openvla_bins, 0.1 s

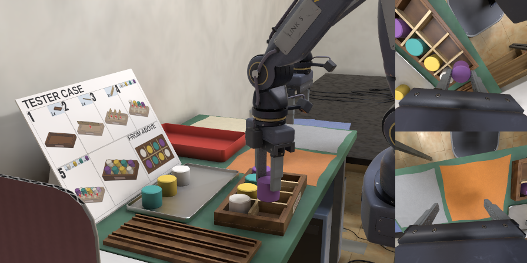R 281 -48 1352, 2 96 28, -50 25 -83, 110. L 143 99 975, 2 96 28, 40 25 -88, 45. Base. Camera 472, -2 -96 -28

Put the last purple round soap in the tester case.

128 128 128 128 128 128 255 128 135 130 128 128 128 90 128 128 128
